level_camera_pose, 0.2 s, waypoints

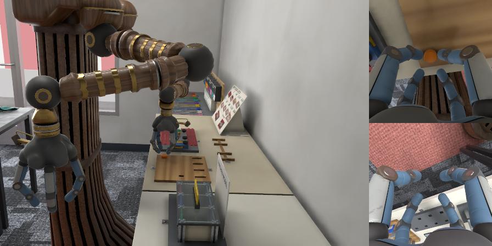R -326 446 728, 0 100 0, 93 0 37, 60, tips 0 -40 179, 40 0 179, 0 40 179, -40 0 179. L -69 583 1462, -1 100 1, 59 1 -80, 48, tips 0 34 179, 34 0 179, 0 -34 179, -34 0 179. Base. Camera 644, 2 29 96, 100 -5 0
R419611432500600500593500537060t500500500i500500500m500500500r500500500 L483646616499600501559501420048t500500500i500500500m500500500r500500500 B500500500

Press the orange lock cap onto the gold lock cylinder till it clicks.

Ri500500501m500500501r500500501 L483647616499600500560501420048
